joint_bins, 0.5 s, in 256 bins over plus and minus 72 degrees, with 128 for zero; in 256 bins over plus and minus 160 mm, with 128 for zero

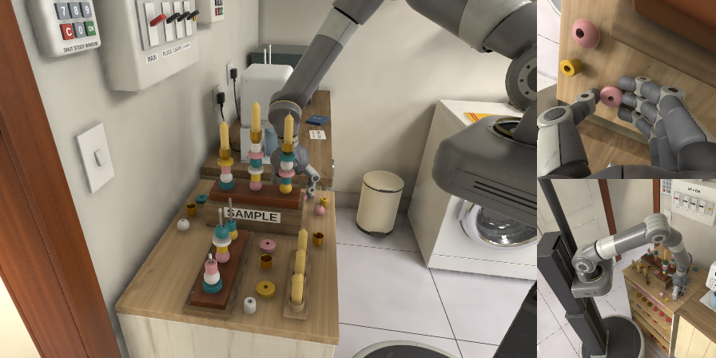R joints 8 61 25 101 -61 44 -21, 563 78 16, -7 -11 -99, 50 86 -13, 34, tips 0 -55 176, 30 -4 167, 0 2 171, -30 -4 167. Torso joints 892. Base. Camera -44 728 564, 65 -59 -48, -66 -75 2

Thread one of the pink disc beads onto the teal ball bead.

132 118 131 138 130 127 130 32 128 128 128 128 128 128 128 128 128 128 128 128 128 128 128 128
